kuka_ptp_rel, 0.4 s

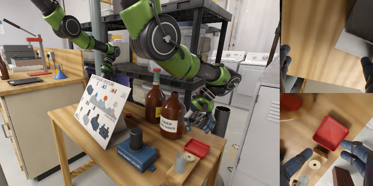R joints 31 23 52 21 -110 31, 480 -418 116, 0 1 -100, 48 -88 0, 51, tips 0 -34 145, 12 34 146, -12 34 146. L joints 0 39 37 0 -116 0, 600 220 183, 0 0 -100, -100 0 0, 126, tips 0 75 145, 12 -74 147, -12 -74 147. Torso joints 814. Base. Camera -103 -492 453, 80 51 -32, 54 -84 1

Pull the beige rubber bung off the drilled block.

R: PTP_REL {A1 3.98, A2 -7.99, A3 10.29, A4 6.46, A5 3.14, A6 12.39}
R: GRIP(54.7)
L: PTP_REL {A1 0.00, A2 0.06, A3 -0.12, A4 0.00, A5 0.05, A6 0.00}
